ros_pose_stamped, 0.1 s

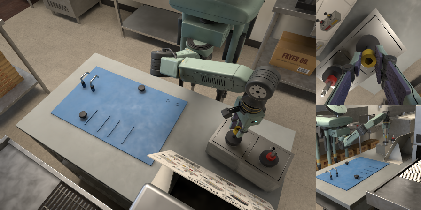R 587 306 1108, -1 0 -100, -77 -64 1, 24. Base. Camera 1031 275 1774, -49 -33 -81, -50 86 -5
pose: {position: {x: 0.5871, y: 0.3061, z: 1.1077}, orientation: {x: 0.906, y: -0.424, z: -0.002, w: 0.002}}
gripper: {position: 0.0239}
base: {forward: 0.0000, left: 0.0000, turn_left: 0.000}

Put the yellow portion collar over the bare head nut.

pose: {position: {x: 0.5871, y: 0.3061, z: 1.1057}, orientation: {x: 0.906, y: -0.424, z: -0.002, w: 0.002}}
gripper: {position: 0.0159}
base: {forward: 0.0000, left: 0.0001, turn_left: 0.000}
